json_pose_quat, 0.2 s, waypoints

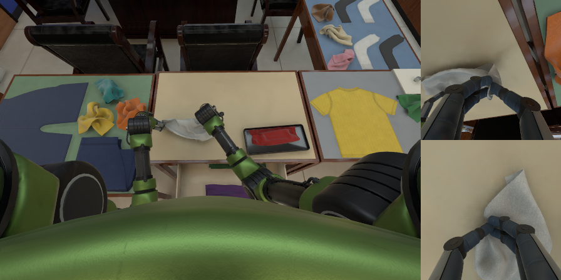R 509 20 798, 0 0 -100, -100 -4 0, 0, tips 0 -4 143, 12 4 145, -12 4 145. L 480 256 860, 32 -28 -91, 64 77 -1, 0, tips 0 6 142, 12 -6 145, -12 -7 145. Base. Head 0 69. Camera 89 1 1638, 36 0 -93, 0 -100 0
{"right": {"position": [0.509, 0.020, 0.798], "rotation": [0.001, 0.721, -0.693, 0.000], "gripper": 0.000, "thumb": [0.000, -0.004, 0.143], "index": [0.012, 0.004, 0.145], "middle": [-0.012, 0.004, 0.145]}, "left": {"position": [0.480, 0.256, 0.860], "rotation": [0.202, 0.330, 0.919, -0.078], "gripper": 0.000, "thumb": [0.000, 0.006, 0.142], "index": [0.012, -0.006, 0.145], "middle": [-0.012, -0.007, 0.145]}, "base": [0.000, 0.000, 0.000], "head": [0.000, 1.198]}

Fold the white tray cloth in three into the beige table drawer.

{"right": {"position": [0.508, 0.017, 0.810], "gripper": 0.009, "thumb": [0.000, -0.014, 0.145], "index": [0.012, 0.013, 0.147], "middle": [-0.012, 0.013, 0.147]}, "left": {"thumb": [0.000, 0.000, 0.140], "index": [0.012, -0.001, 0.143], "middle": [-0.012, 0.000, 0.142]}}
